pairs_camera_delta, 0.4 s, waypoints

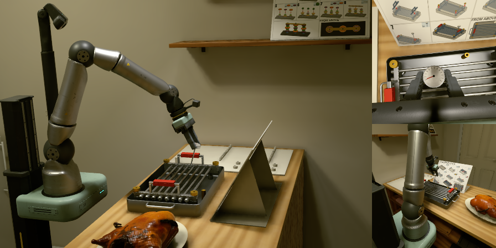R 36 81 1841, 46 89 7, -30 23 -93, 38. Base. Camera 690, -4 -97 -23

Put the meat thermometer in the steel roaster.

position x=+22 y=+69 z=-115 rotation rx=-5.0 ry=+3.1 rz=-14.7 grip=-10 | base forward=+0 left=+0 turn_left=+0.0
